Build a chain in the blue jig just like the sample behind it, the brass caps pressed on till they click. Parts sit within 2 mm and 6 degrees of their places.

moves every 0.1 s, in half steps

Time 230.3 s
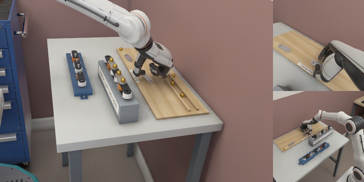C531 R520631499486595528590500544013t524543655i525591657m509562605r486557594l470556584e404538453

R496502499500502500500
R494508498501504498500
R494512498
R496514499
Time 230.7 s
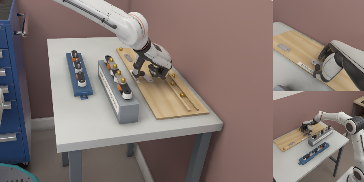C531 R519633499487595529590499543013t524543655i525591657m509562605r486557594l470556584e403537453

R498512499
R500508500
hold
hold
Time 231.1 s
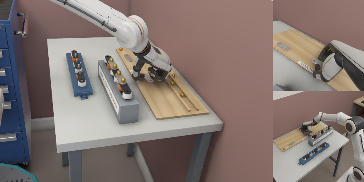C531 R519635499487595529590499543013t524543655i525590657m509562605r486557594l470556584e404538454

hold
Rt500505500i500494500
R499500498
Ri500494499
R498500499t500502500i500498499
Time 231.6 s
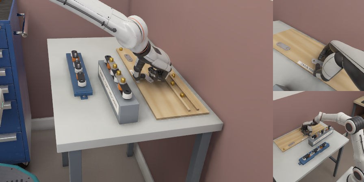C531 R519635499487595529590499543006t524547655i525586657m509562605r486557594l470556584e404538453

Rt501501499i501496498m499500499r500500499
Rt501504498i501493497m500500496r500500496l500501497
Rt501507496i502490495m500500495l501500496
Rm500500495r500500496l501501496
Rt500506497i501493497m500500496r499500496l501501496
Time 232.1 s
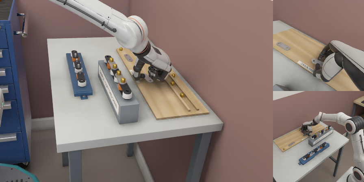C531 R519636499487595528590499543007t525546654i525585657m509562599r486557589l470556580e404538454

Rt500504499i500495499m500500496r499500496
Rm500500496r500501496l500501497
Rm500500496r500501496l500501497
Rt500506498i501495498m500500496r500501496l500501497
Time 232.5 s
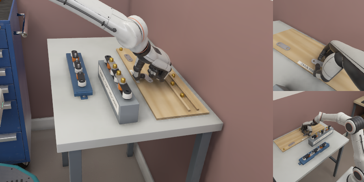C531 R519635499487595529590499543007t524545655i525584657m509562594r486558584l470558576e404538453

R496496499t500507497i501494497m500500496r500501497l500501497
R496490499t501508496i502493496m500501497r500501497l500501497
R489472501t501507497i501493497m500501497r499502498
R474450505500502500500t501505498i501496498m500501498
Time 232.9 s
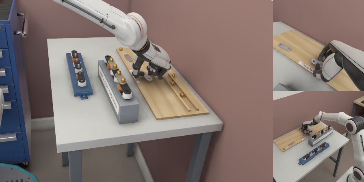C531 R518632500487595529590499543007t524545655i525584657m509563589r486559580l469559572e403537453

R452428510500504500500m500501499r499502499
R432416513500504500500i501495498
R415414516500504500500t501506498i501494497
R401420521499506502500t501507497
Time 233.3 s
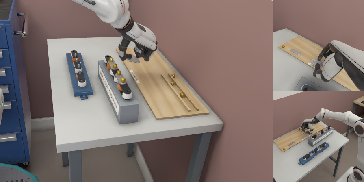C531 R505617502489595530592498539008t524546655i526584657m509564589r485561580l469559572e385529453

R390438524499506504500t501508497i501493496
R384460525499506504500i501492496
R379486525499506502500t501510496i501491495
R375506526499506502500
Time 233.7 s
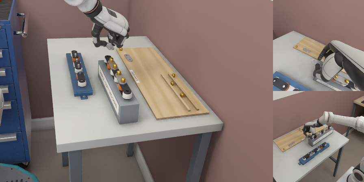C531 R481608508491595530594498534008t524545655i525584657m509564589r485561580l469559572e359524450

R377526525499506504500
R384540523499506504500
R397546520499504502500
R414546518499504502500
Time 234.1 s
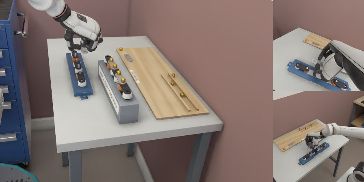C531 R453617513493595530596498528008t524545655i525584657m509564589r485561580l469559572e339526442

R443536512
R471522507
R489510501
Rt501509496i502492496
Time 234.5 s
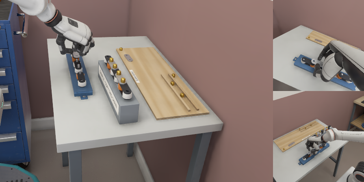C531 R447622515493595530596499527008t524545655i525584657m509564589r485561580l469559572e335527438

Rt500506498i501495498r500501499
Rt500505498i500496498r500501500
Ri500496498m500500501
Rl501500501
hold
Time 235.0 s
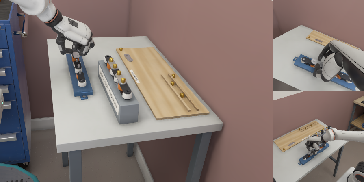C531 R447622515492595530596499528008t524545655i525584657m509564590r486561580l469559572e335527438

R502500501
hold
hold
hold
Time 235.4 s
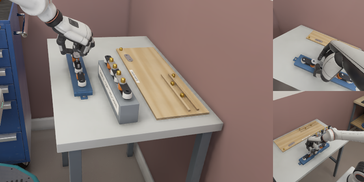C531 R448622515492595530596499528008t524545655i525584657m509564590r486561580l469559573e336527439

R499500498498502499500
R498502499494506498500
R500504500492506498500
R502506501
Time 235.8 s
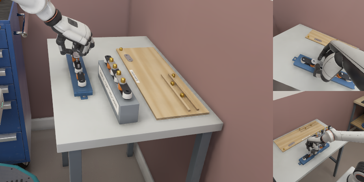C531 R448623515494596527597499525008t524545655i525584657m509564590r486561580l469559573e336527438

R500510500t501506497i501495498
R499510498t501505497i501496498
R501510498t501505498
R501510498
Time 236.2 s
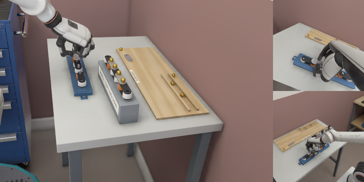C531 R448625515494596527597499525008t525546655i525585657m509564590r486561580l469559573e337527438

R500510500r500499500
R500510500
R501508498
hold
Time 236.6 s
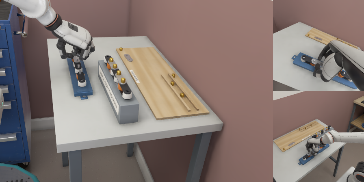C531 R448627515494596527597499525008t525545655i526584657m509564590r486560580l469559573e338527438

hold
Rr500501499
hold
Rt500502499i500498499r499500500
Rt500499500i500499500r500499500
Ri500501500
Rt500498500i500502500
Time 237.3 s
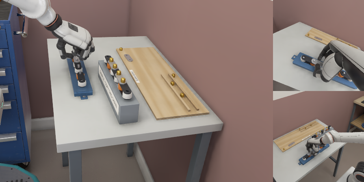C531 R448627515494596527597499525008t525545655i525584657m509564590r486560581l469559573e338527438

Rt500497500i500503500
Rt500497500i499504500m500500501r500500501l500500501
R500498500t500499500i499504500m500498507r500500504l501498505
Rm500497510r500498505l500499505
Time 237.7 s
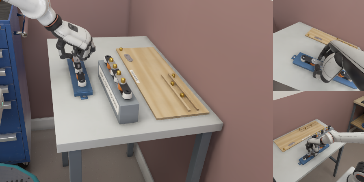C531 R448627515494596527597499525013t524542655i525589657m509563592r486560582l469558575e338527438

Rm500498510r500495506l501496505
Rm500500508r500497506l501497505
R501496498m500500503r500498504l501499505
R500490500m500501503r500500503l500501504
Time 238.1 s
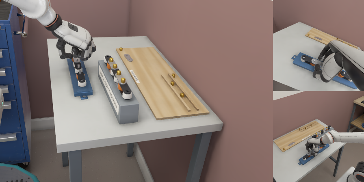C531 R448627515494596527597499525013t524542655i524591657m509561603r486556589l470555581e338527438

R513482506r500500503l500500502
R531474517502498501500r500501502l501500501
R558478530504498501500r500501502l501500501
R585488546506496502500
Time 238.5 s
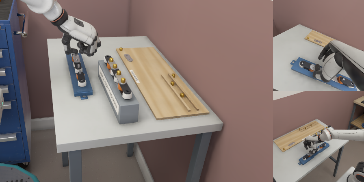C531 R454622519493596528597499525013t524542655i524591657m509562605r486556593l470555584e344525442

R603502557508494502500
R614514560508496500500
R614522560508496500500
R614524562510496501500
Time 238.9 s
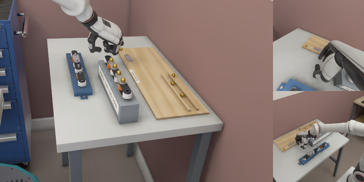C531 R477625532489594531595501530013t524542655i524591657m509562605r486557593l470555585e369525455

R609526558511496499500
R596526551509498498500
R571520538507500498500
R543512524507500498500
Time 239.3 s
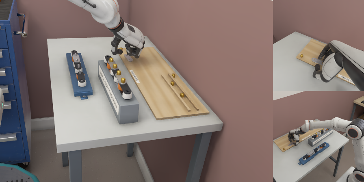C531 R498631543486593535594502533013t524542655i524591657m509562605r486557594l470555585e391532465

R520504512
hold
hold
hold
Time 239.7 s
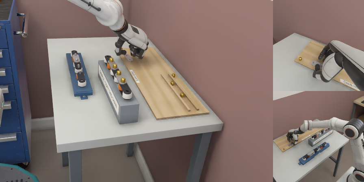C531 R500631544486592536594501533013t524542655i524591657m509562605r486557594l470555585e393534466

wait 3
R498496499
hold
hold
R499498498
hold
hold
R499502498500502500500
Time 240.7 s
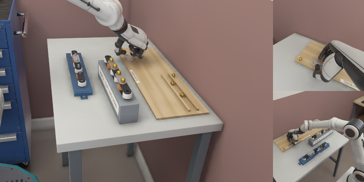C531 R500631545487592537594500533013t524542655i524591657m509562605r486557594l470555585e393533466

R497508497
R497514497
R497516497
R499514498
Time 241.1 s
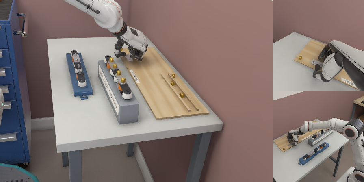C531 R500633544487592537595500532013t524542655i524591657m509562605r486557594l470555585e393534466

R499508498
hold
hold
Rt500503500i500497500
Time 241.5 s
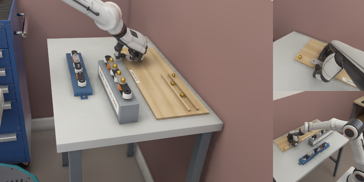C531 R500635544487592537595500532013t524542655i524591657m509562605r486557594l470555585e394534466

Rt500505500i501494500
hold
Rt500503500i501494500
Rt500498500i500499499
Rt500501498i500496497m500500499r500501499l500500499
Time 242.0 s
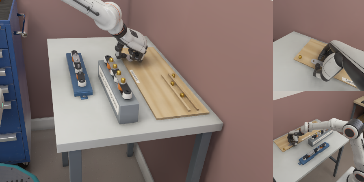C531 R500635544487592537595500532007t524546655i525585658m509562605r486557594l470555585e394534466

Rt501505497i501493496m500499495r500500496l500500496
Rt501508496i502492496r500500496l501500496
Rm500500495r500500496l501501496
Rt500510497i501491497m500500495r500500496l501501496
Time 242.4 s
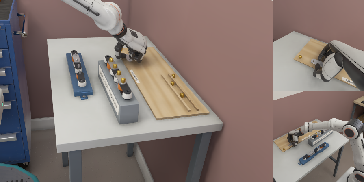C531 R500635544487592537595500532007t525545654i526584656m509561600r486557589l470556581e394534466

Rr500500496
Ri501491496m500500496r499501496l500501497
Rt501509496m500500496r499501496l500501497
hold
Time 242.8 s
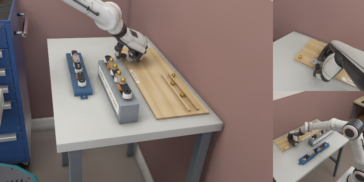C531 R500635544487592537595500532007t524545655i525584657m509562594r486558584l470557576e394534466

Rm500501496r500501497l500501497
R499500498
hold
Rm500502499r500502498l500501499
hold
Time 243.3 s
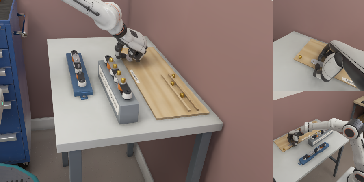C531 R500635544487592537595500532007t524545655i525584657m509563590r486559580l469559573e394534466

hold
R499492498r499502499
R494482492
R482462476501502498500
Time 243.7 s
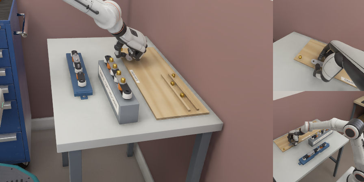C531 R500634544487592537595500532008t524545655i525584657m509564589r486561579l469559572e393534466

R464446457
R445436434
R430434415499502502500
R420434406
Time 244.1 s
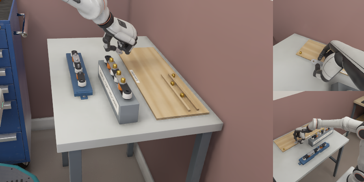C531 R487620528490592538596499529008t524545655i525584657m509564589r485561579l469559572e376527457

R418438403
R415450400499500504500
R415468400
R415496399497500503500
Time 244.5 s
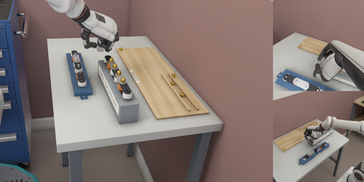C531 R471611510490592539596498528008t524545655i525584657m509564589r485561579l469559572e351524448

R417520401497500503500
R431540419
R448546438
R471538463498500506500
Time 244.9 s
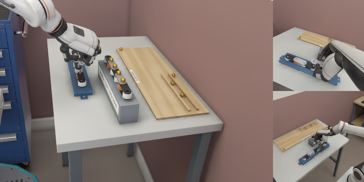C531 R455619491491592539596498527008t524545655i525584657m509564589r485561579l469559572e335527448

R486524482
R495512495
R499504498498498501500
hold
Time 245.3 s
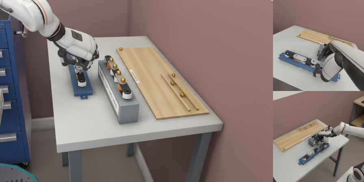C531 R454621490489592538596500527008t524545655i525584657m509564589r485561579l469559572e335527448

hold
R500500500
R502502501501498502500
R502502499505496505500
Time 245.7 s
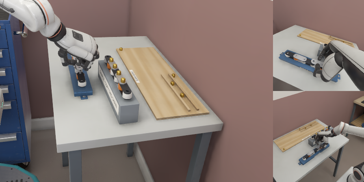C531 R454622490488592538596501528008t524545655i525584657m509564589r485561579l469559572e336527448

R503502497507496506500
R502502499507496504500
R502504499
R501506498502498501500
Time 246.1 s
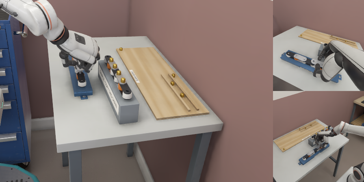C531 R455622490484590541595502531008t524545655i525584657m509564589r485561579l469559572e340526449

R500508500
R500508500
R500508500
R499508498
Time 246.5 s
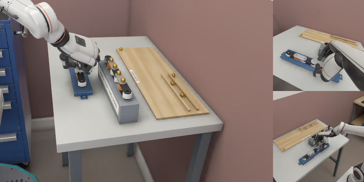C531 R455624490484590542595503531008t525545655i525584657m509564589r485561579l469559572e341525449

R499510498
R500508500
R500508500
R498510499
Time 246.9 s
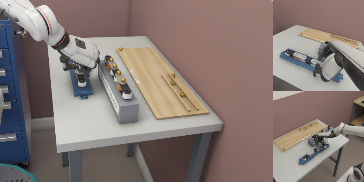C531 R455626490484590541595502532008t525545655i525584657m509564589r485561579l469559572e342525449

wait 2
Rt500507497i501493497
Rt500502499i500498499
Rt500499500i500501500
Rt500498500
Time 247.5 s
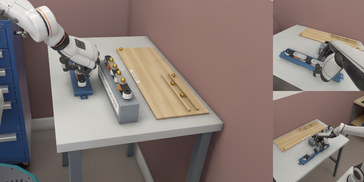C531 R455627490484590541595502531008t525545655i525584657m509564589r485561579l469559572e343525449

Rt500497500i500502500
Rt500497500i500503500
Ri499505500m500498505r500499502l500499502
Rt500500499m500499508r500497509l501497507
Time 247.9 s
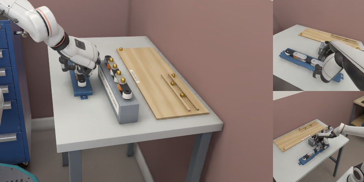C531 R454627490484590541595503531013t525542655i525588657m509564591r486561580l468559573e343525449

Rt500501500m500500508r500498506l501498504
Rm499500508r501496506l501498507
Rm499499507r500497505l501499506
R501492498m500498505
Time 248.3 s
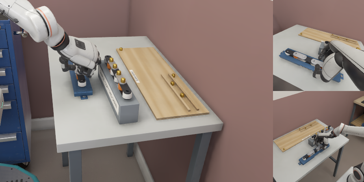C531 R455627490484590542595502531013t525543655i524591657m509562602r486556589l469556582e343525449

R500482500m500500503r500500503
R501462502m500500502r500501502l501500501
R502442507r500501502
R512434524496500499500r500501502
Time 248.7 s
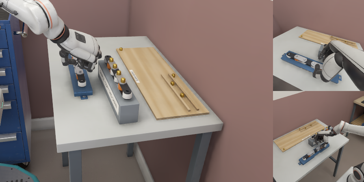C531 R455621490484590542595502531012t525543655i524591657m509561605r486556592l470556584e339526449

R524436550491502495500
R539456579487502494500
R550476605484502491500
R556502616482502491500
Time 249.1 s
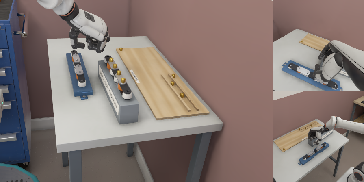C531 R463610506488594533595502530012t525543655i524591657m509561605r486557594l470556584e344525446

R556516623482502489500
R556528623483502487500
R556534623485502486500
R555536620485502488500
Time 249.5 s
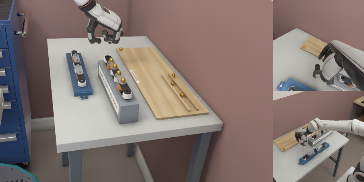C531 R476615532494598519596500528012t525543655i524591657m509561605r486557594l470556584e364525454

R555538620485502488500
R554540616485502488500
R552540607485502488500
R541540588488502491500
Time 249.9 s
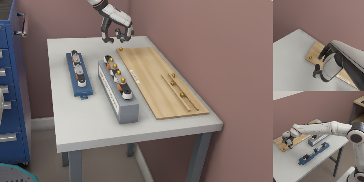C531 R488623557501600505596497527012t525543655i524591657m509561605r486557594l470556584e383532473

R528538557492500492500
R515530529
R506518508
R501508496
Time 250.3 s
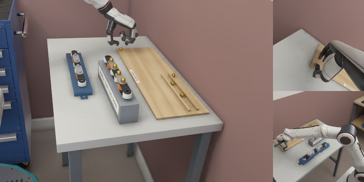C531 R492630565504600501596496528012t525543655i524591657m509561605r486557594l470556584e389536481

hold
hold
R499498498
hold
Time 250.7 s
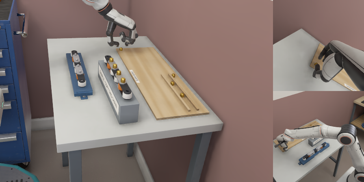C531 R492630565505600502596495528012t525543655i524591657m509561605r486557594l470556584e389536481

R497504497
R495510497
R497516497
R497520497
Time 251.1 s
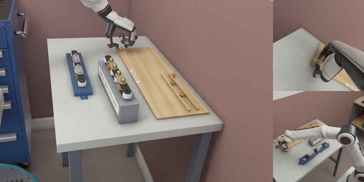C531 R492633565505600502596495528012t525543655i524591657m509561605r486557594l470556584e389537481

R499518498498502499500
R499510498
R499502498501500498500
hold
